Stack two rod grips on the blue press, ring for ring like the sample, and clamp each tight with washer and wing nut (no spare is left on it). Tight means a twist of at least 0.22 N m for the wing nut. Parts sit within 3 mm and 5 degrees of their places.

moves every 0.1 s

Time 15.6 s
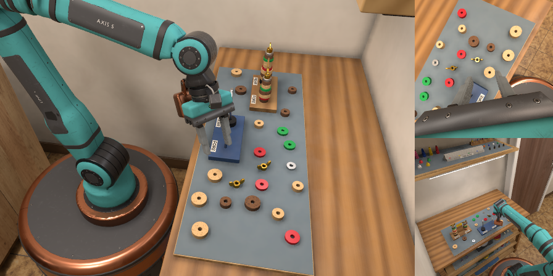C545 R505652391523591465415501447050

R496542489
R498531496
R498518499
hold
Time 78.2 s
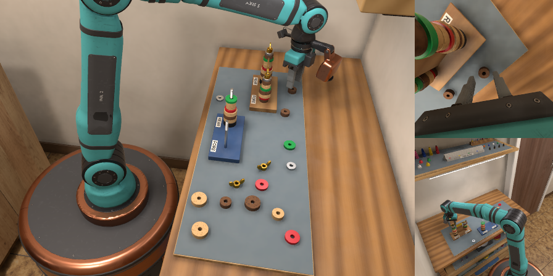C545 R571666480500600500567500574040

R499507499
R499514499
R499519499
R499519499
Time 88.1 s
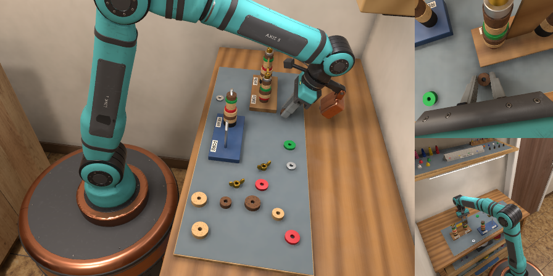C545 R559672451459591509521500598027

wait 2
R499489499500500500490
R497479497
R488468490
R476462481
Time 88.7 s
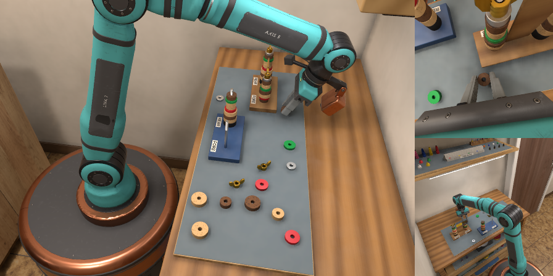C545 R558668450459591509521500598027

R463462472
R455464465
R451466461
R449467459
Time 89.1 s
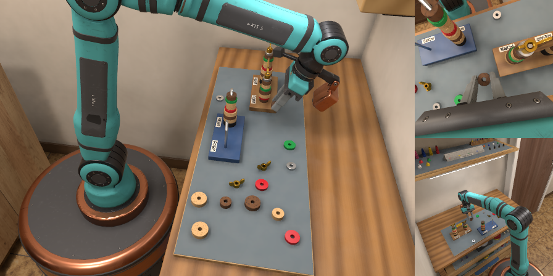C545 R547657441459591509521500598027

R449467458
R448467458
R448467458
R448467459
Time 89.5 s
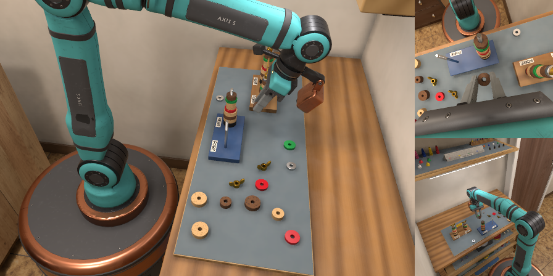C545 R531647429459591509521500598027

R449468459
R451471461
R458482466
R466496473
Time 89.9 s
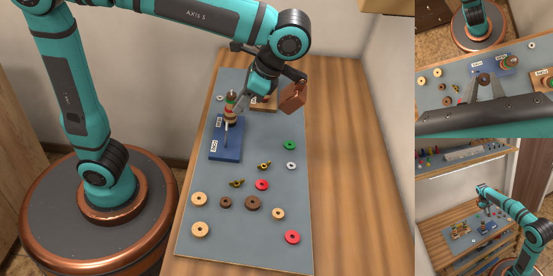C545 R516638416459591509522500598027

R478508483
R488513491
R495510497
R498506499
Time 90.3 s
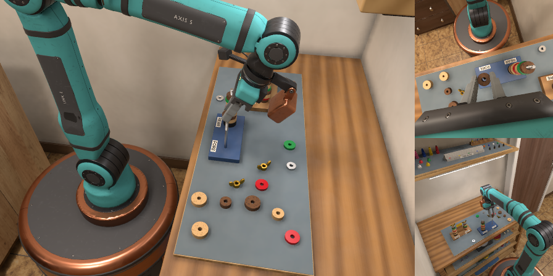C545 R511641412459591509521500598027

hold
hold
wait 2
R499501501
R499502501
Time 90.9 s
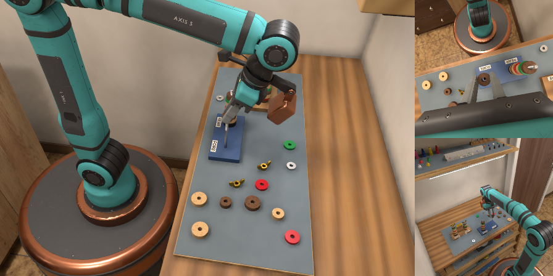C545 R511642412459591509521500598027

R499505501
R499506500
R499506500
R499504500
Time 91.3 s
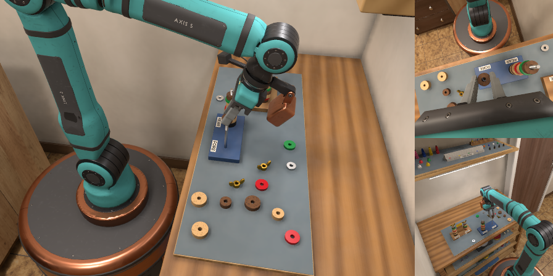C545 R511644412459591509521500598027

hold
hold
hold
R499509500
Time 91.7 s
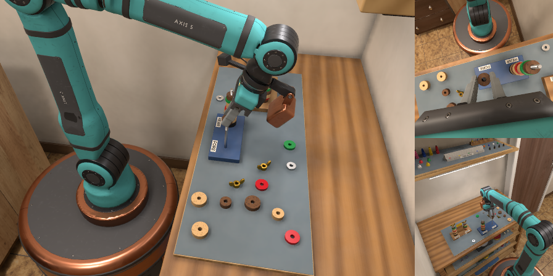C545 R511645412459591509521500598027

R499520500
R499536500
R499546500
R499550501
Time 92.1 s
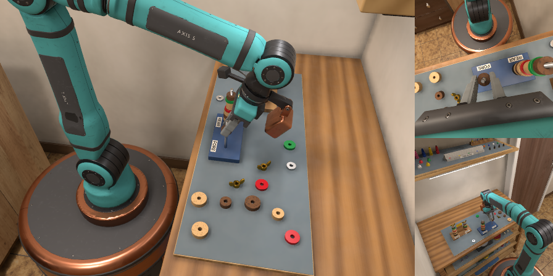C545 R511655412458590509521500598027

R499547501
R499537501
R499525500
R500514500
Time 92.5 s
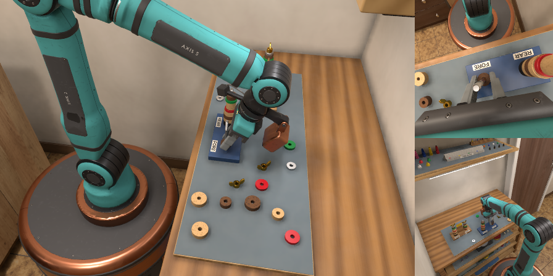C545 R511667412458590509521500598027

R499507500500500499515
R500503500500500499511
hold
R499499500500500500500
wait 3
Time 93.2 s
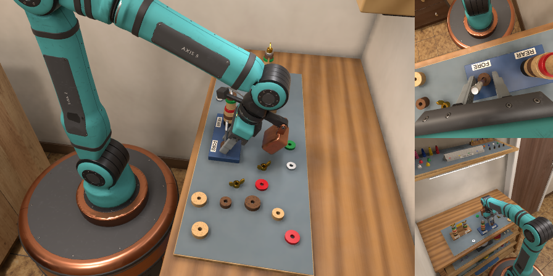C545 R511668412459591509521500598038

R499489501
R499477501
R499458501
R500444500
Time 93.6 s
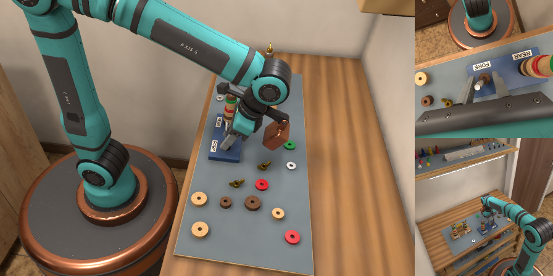C545 R511663412459591509521500598038

R502434497
R506434491500500500507
R516455476
R526481461
